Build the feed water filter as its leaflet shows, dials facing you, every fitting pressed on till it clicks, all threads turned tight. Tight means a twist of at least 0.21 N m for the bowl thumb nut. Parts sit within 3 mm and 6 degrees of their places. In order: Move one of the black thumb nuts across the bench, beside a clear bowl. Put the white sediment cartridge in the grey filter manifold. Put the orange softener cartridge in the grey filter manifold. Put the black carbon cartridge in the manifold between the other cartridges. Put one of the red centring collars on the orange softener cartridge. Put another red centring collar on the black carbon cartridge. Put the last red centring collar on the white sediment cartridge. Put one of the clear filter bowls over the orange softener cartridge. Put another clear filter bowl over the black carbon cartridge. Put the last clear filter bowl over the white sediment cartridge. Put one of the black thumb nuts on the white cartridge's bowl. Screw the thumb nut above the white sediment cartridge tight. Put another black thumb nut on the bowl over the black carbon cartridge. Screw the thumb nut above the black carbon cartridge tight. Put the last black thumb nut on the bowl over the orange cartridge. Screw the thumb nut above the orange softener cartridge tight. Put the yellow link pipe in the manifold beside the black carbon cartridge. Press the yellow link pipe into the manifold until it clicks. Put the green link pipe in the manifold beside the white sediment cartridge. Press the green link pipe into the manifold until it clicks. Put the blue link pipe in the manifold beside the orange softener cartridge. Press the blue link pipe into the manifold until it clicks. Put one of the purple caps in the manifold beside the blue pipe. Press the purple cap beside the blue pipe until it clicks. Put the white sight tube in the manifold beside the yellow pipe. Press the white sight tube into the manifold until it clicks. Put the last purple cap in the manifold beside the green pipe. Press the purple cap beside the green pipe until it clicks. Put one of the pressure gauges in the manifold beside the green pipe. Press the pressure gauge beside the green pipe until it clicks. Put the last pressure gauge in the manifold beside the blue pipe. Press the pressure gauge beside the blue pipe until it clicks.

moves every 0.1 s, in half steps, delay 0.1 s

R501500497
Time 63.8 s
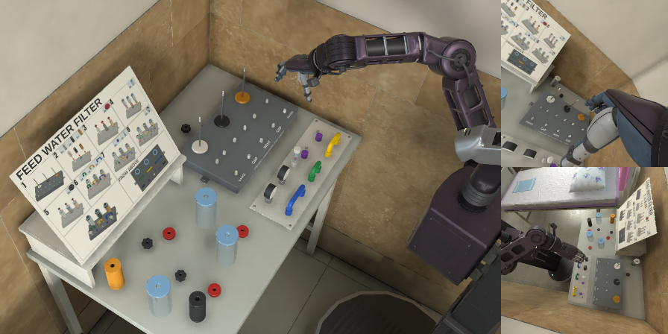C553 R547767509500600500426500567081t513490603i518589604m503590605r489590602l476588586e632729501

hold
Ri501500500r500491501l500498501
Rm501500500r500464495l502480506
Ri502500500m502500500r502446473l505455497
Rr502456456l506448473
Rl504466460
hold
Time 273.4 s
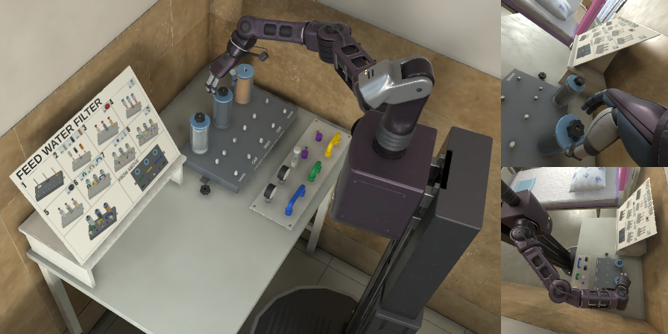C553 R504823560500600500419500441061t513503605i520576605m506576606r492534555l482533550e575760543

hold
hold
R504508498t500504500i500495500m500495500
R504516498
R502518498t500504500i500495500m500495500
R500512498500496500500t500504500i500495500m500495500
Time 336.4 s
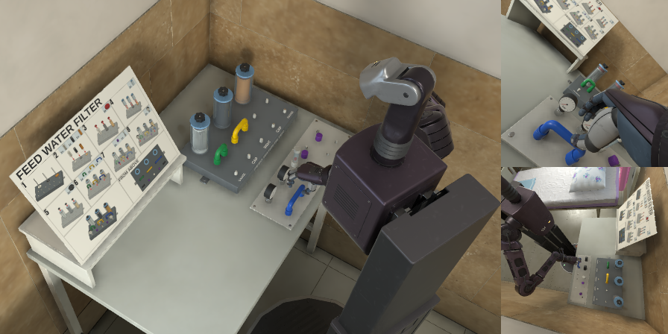C553 R560849490477597513417474549031t512518604i520560605m505561605r492534555l482532550e636785515

R502544499
R502536499
R500524497
hold
hold
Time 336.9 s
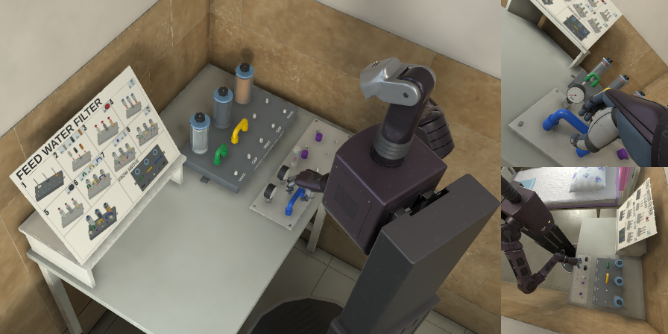C553 R560857490478597513417474550031t512518604i520560605m505561605r492534555l482532550e635789512

hold
Rt501506500i500496500m500495500
hold
Ri500496500m500494500
Rt500505500i500496500m500494500
Ri500496500m500494500
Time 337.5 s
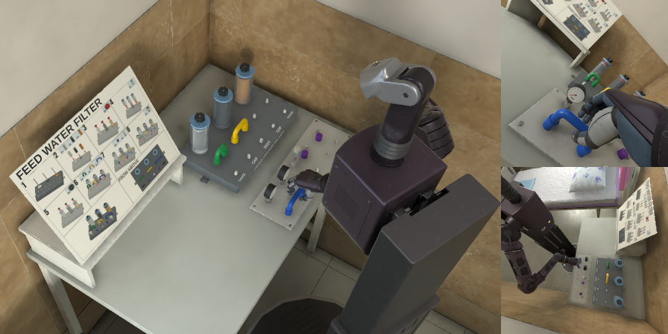C553 R560857490478597513417474550020t513523604i520556605m505555606r492534555l482532550e635789512

Rt500504500i500496500m500494500
Rt500504500i500496500m500494500
Rt499500500i500496500m500500499
Ri500496500m500500499
Rt500502499i500499500m500498499
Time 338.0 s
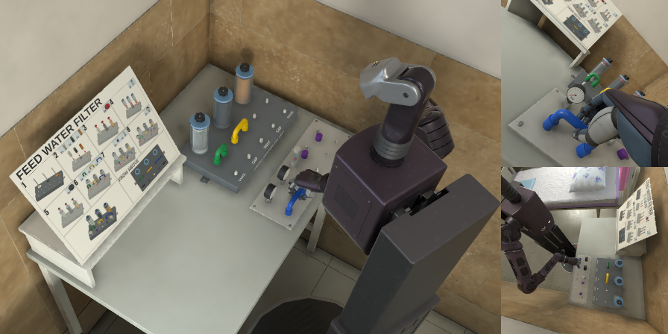C553 R560857490478597513417474550013t513525605i520551605m505551606r492534555l482532550e635789512

Rt501509498i500499499m500494498
Rt501514496i499497498m500492497r500500498l500501498
Rt502516495i499494498m499491497l501500498
Rr500500498l501500498
R497484500m499491496r500500498l501500498e498490507
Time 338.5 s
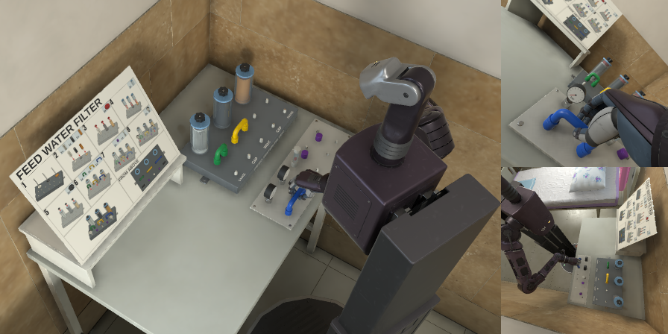C553 R560857490478597513417474550011t513527604i520550605m505550606r492534554l482533548e635789512

R498456501r500500498e504478515
R496428511r500500498l500500498e511462522
R490408529e514446530
R481404552t500514495r500500498l500500498e516434534
R474416574e514428532
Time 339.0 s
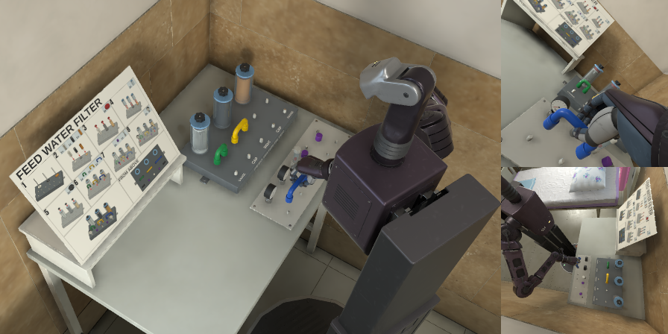C553 R559842494478597513417474550010t513527604i520550605m505549606r492534551l482533546e636782517

R471436593e512426529
R468454605r500501498l500501499
R465470611
R465480613
R465488613503500500500e482464515
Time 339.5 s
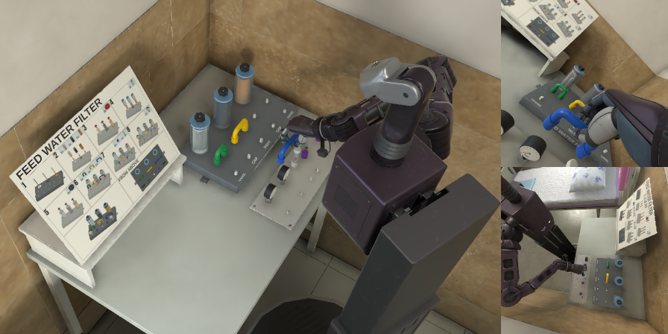C553 R551829519478597513417474550010t513527604i520550605m505549606r492535548l482534544e639765523

R465494613r499501499l500501499e472470516
R463500612e463478515
R466504612e458482515
R466508612
R466516612
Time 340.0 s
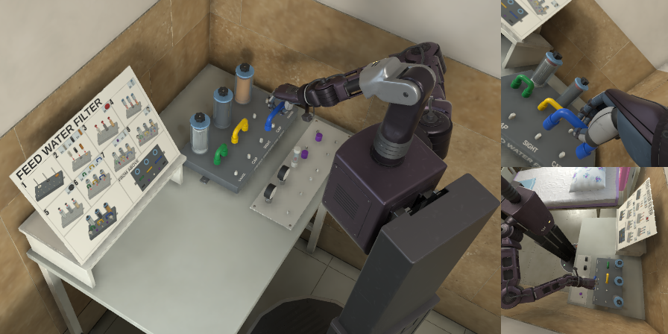C553 R543829549478597514417474549010t513527604i520550605m505549606r491535547l482535543e631758527

R466526609
R468540602
R476552580
R483558548
R494548521
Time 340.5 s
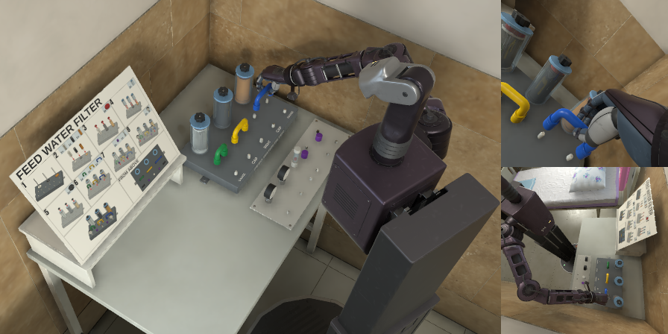C553 R535838574477596514417474549010t513527604i520550605m505549606r491535547l482535543e612762528

hold
hold
hold
hold
hold
R499500496
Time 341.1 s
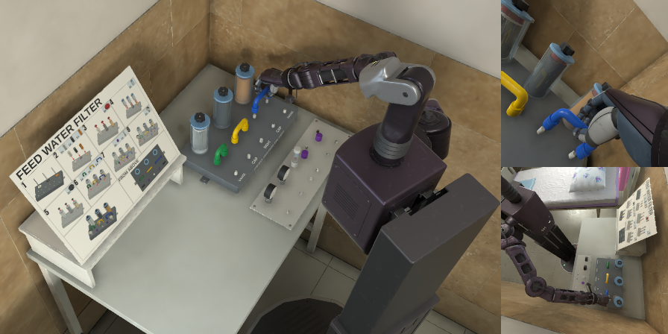C553 R535843576478596514417473550010t513527604i520550605m505549606r491535547l482535543e607767527

hold
hold
hold
R500502497501494502500
R500508497501490504500
R500516497501492504500
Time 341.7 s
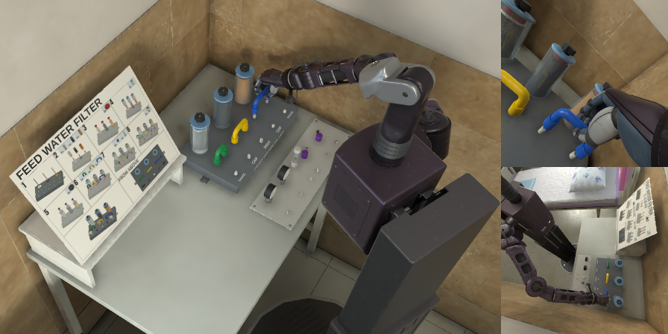C553 R535844576476596514416472547010t513527604i520550605m505549606r491535547l482535543e607769526

R500520497
R499522496501498502500
R499524496
R500516497
Rt500513496m500491496r500501499
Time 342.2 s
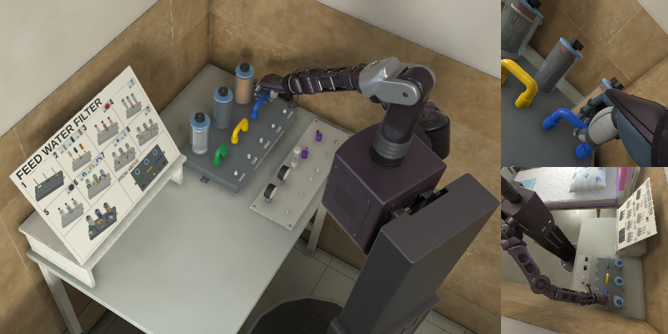C553 R535849575474596513415471545010t513527604i520550605m505549606r491535547l482535543e605774524

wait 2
Rt500507498i499497499m499495498
Rt499500500i499500500m499500500r500499500
Rt500498500i500502500m499502500
Rt500496500i500504500m500504500
Rt500490500i501511500m500513499r500500501l500500501
Rt500490500i500511500m500513499r500499503l501498502
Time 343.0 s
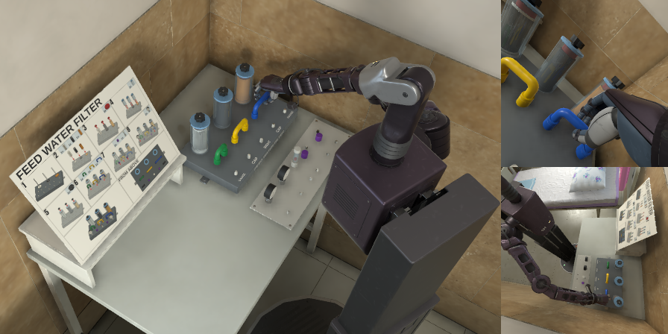C553 R535849575474596514415471545017t513524604i520553605m505553606r491535547l482535543e605775523

Rt500494500i500507500m500509500l500498504
Rm500502500r500499506l500499503
Rl500500502
Rl500501503
Rr500500502
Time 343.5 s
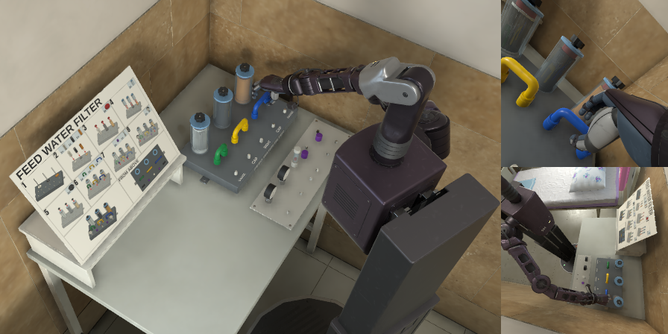C553 R535849575474596513415471545034t513516605i520562605m505563605r491534553l482533547e605775523

Rl500500501
R500486497r500500501l500500501
R502468496r500500501
R503464495498502494500l501500501
R507478489491502484500
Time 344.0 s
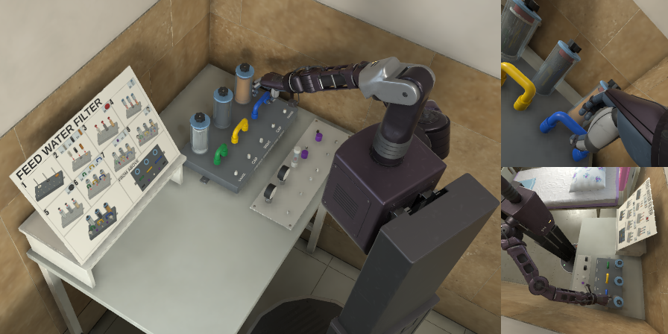C553 R535846575475596514415471545034t513516605i520562605m505563605r491534555l481534549e607772525

R508490488485504476500
R512496490485506473500l500499500
R515496493487506475500
R515496493489504478500
R512498495491502484500
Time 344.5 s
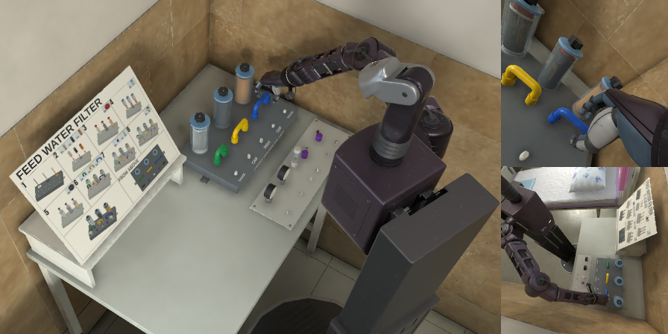C553 R538844573494600503414493550034t513516605i520562605m505563605r492534556l482533550e598757528

R507506496494502490500l500500501
R502514496
R500520494
R505526493
R506534492
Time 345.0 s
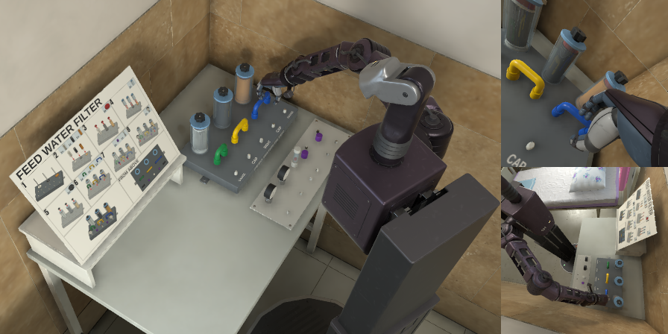C553 R540846573500600500414500551033t513516605i520562605m505562605r492534556l482533550e594757527

R511544491i500501501e509544492
R509544492i500501501
hold
R506544492496498493500i500500502m500501501
R506542492
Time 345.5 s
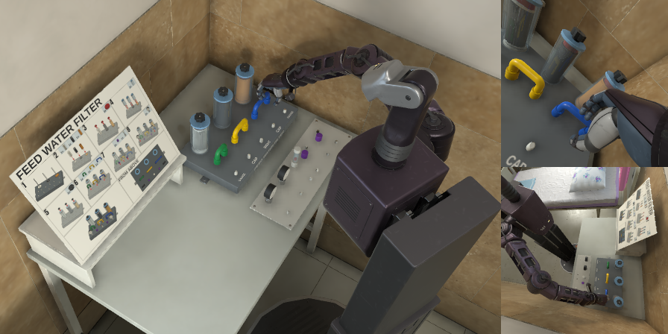C553 R540846573496600502415496552034t513516605i520563604m505562605r492534556l482533550e597761527

Rm500502501
hold
R506528492
R505506493m500503501
R517492489495492491500i500500502m500501500
R540486479496480493500i500498501
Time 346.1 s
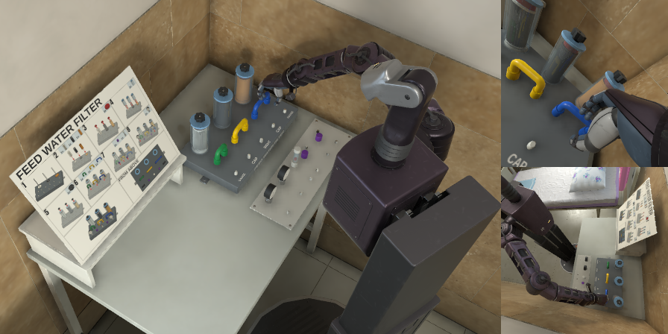C553 R541846572497600501414497551035t513516605i520565606m505563606r492534556l482533550e597759527

R565490466499472496500m500499499
R585504455502470499500i500499499
R594520453500476500500
R595528454500480500500
R579526460500488500500
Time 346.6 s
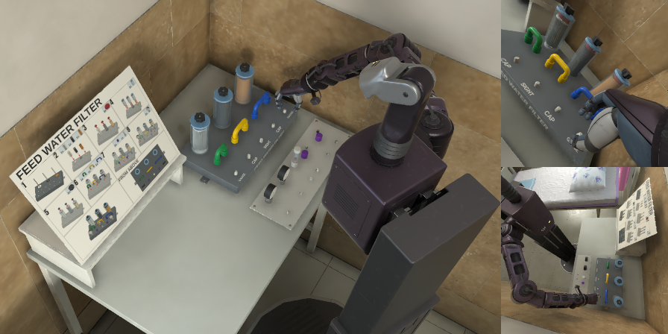C553 R557847564500600500406500533034t513516605i520562606m505563605r492534556l482533550e616755530

R563522466500494500500
R539512478
R518504490
hold
hold
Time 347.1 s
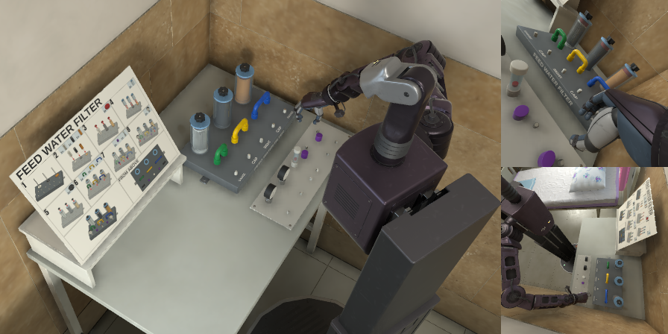C553 R571851558500600500404500527034t513516605i520563606m505563605r492534556l482533550e630758528

hold
R524504488500494500500
R548510476500488500500
R553520473500486500500
R543528477500488500500
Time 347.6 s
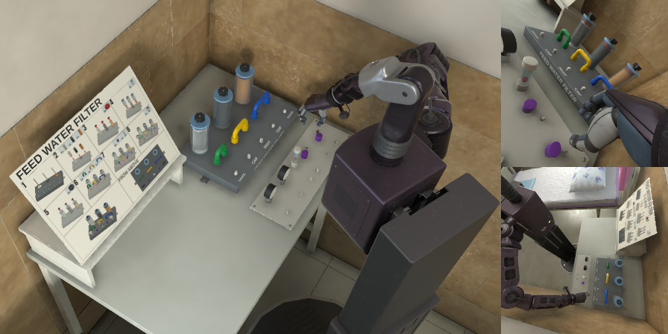C553 R576853556500600500403500524034t513516605i520563606m505563605r492534556l482533550e634759526

R524522485
hold
hold
hold
hold
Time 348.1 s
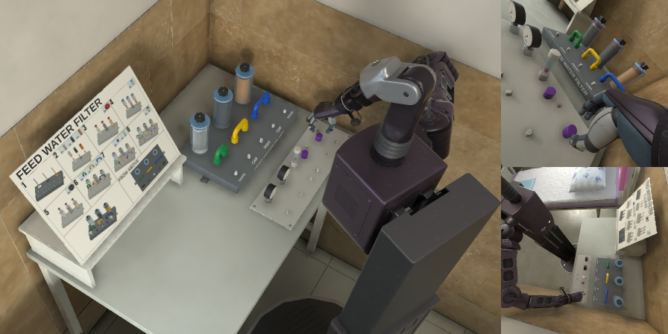C553 R581857553500600500402500519034t513516605i520563606m505563605r492534556l482533550e639763524

R502516499
R500532500
R499540498
R499534498
R500520497
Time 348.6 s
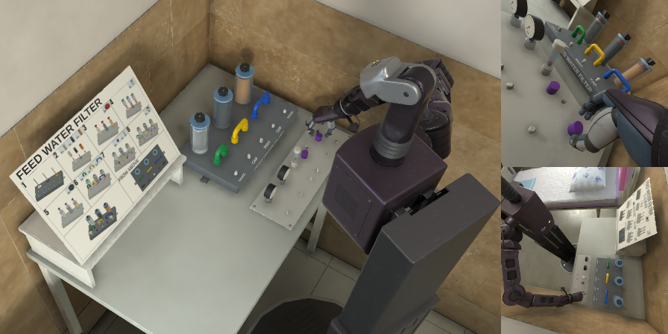C553 R582864553500600500402500519034t513516605i520563606m505563605r492534556l482533550e637769523

hold
R499500498
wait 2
Rt500505500i500494500m500496500
hold
Rt500505500i500494500m500496500
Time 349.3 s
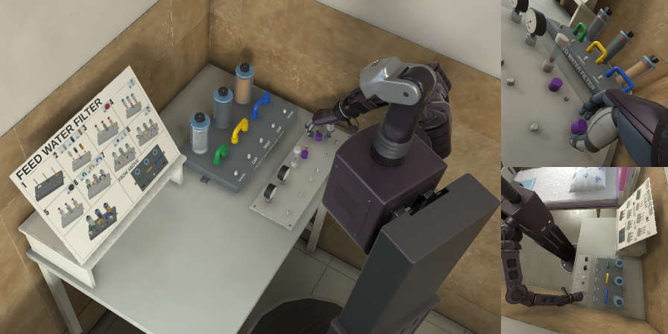C553 R582865553500600500402500519030t513518605i520560606m505561605r492534556l482533550e637770522

Rt500504500i500493500m500496500
Rt500504500i500494500m500496500
Rt500504500i500493499m500496500
Rt500504500i500493499m500496500
Rt500499500i500498500m500496501
